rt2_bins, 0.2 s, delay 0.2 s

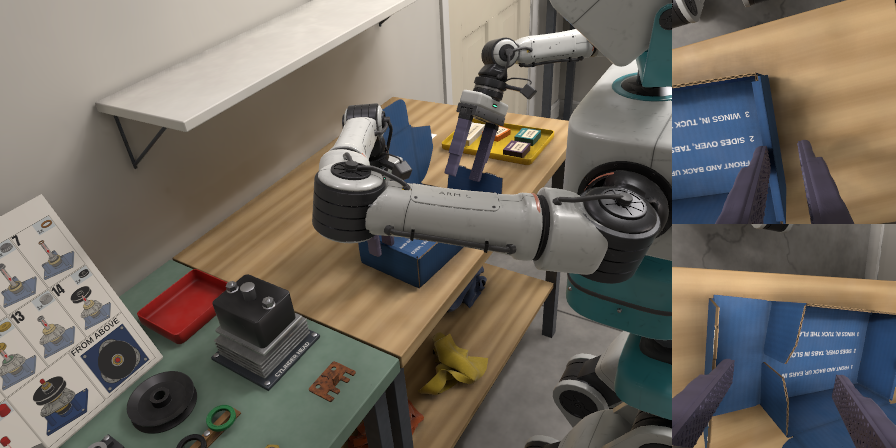R 434 -151 104, 7 55 -83, 12 82 56, 96. L 472 124 87, 0 -1 -100, 11 99 -1, 28. Base. Camera -83 848 761, 56 -61 -56, -79 -59 -15

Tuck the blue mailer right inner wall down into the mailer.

0 129 140 127 133 126 128 71 128 128 129 128 128 128 197 128 128 128
